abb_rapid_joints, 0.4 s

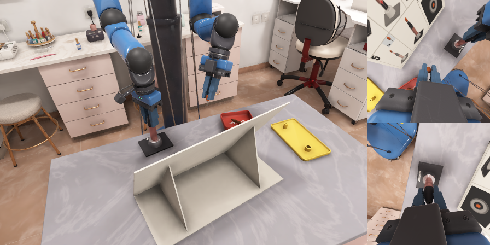R joints -34 29 62 0 -91 -113, 514 81 114, 0 0 -100, 53 85 0, 26. L joints 21 -8 119 21 -91 -44, 451 274 184, 42 -21 -88, -46 -89 0, 11. Torso joints 803. Base. Camera 1146 339 630, -76 -17 -62, -16 98 -7
T_ROB_R: MoveAbsJ [-34.4,28.9,62.4,-0.2,-91.3,-113.4], vmax, fine, tool0;
T_ROB_R: g_MoveTo 25.8;
T_ROB_L: MoveAbsJ [21.0,-8.0,118.7,20.6,-90.8,-44.2], vmax, fine, tool0;
T_ROB_L: g_MoveTo 11.3;
Set_torso [803.0];
Set_base [0.0,0.0,0.0];

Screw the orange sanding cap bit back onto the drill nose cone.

T_ROB_R: MoveAbsJ [-34.4,28.9,62.3,-0.2,-91.2,-111.4], vmax, fine, tool0;
T_ROB_R: g_MoveTo 0.0;
T_ROB_L: g_MoveTo 0.3;
